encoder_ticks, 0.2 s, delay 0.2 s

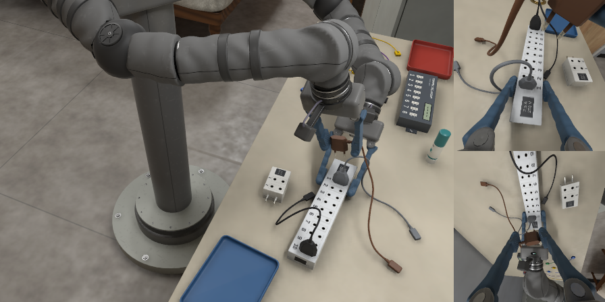R joints 76 -5 -66 53 -138 100 79, 631 143 170, 4 33 -94, -84 -50 -22, 44. L joints 33 39 -39 85 -118 62 -60, 628 172 22, 39 -63 -67, -86 -52 -1, 55. Camera 1015 -341 762, -59 35 -73, 50 86 0
2910,1994,1298,2647,478,3191,2941,44,2420,2489,1603,3020,705,2750,1371,55

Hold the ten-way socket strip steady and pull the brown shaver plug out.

2912,1993,1298,2647,479,3193,2941,34,2421,2489,1605,3014,713,2752,1364,45
